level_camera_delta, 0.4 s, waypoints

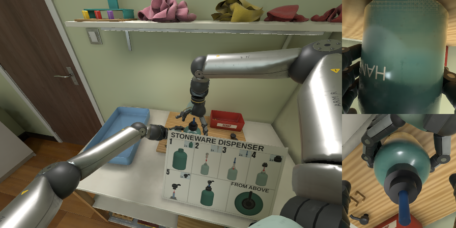R 119 453 481, 1 100 0, -68 0 73, 126, tips 0 -74 146, 23 101 130, 0 73 147, -23 100 131. L 116 537 481, 86 43 26, -30 1 95, 87, tips 0 56 145, 23 -49 146, 0 -49 146, -23 -48 146. Base. Head -20 38. Camera 624, 0 62 79, 100 0 0

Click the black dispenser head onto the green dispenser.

R525476498503495501483t500512500i500502498m500488500r500502498 L500500500500500500485t500465497i500519499m500518499r500520498 B500500500 E501500
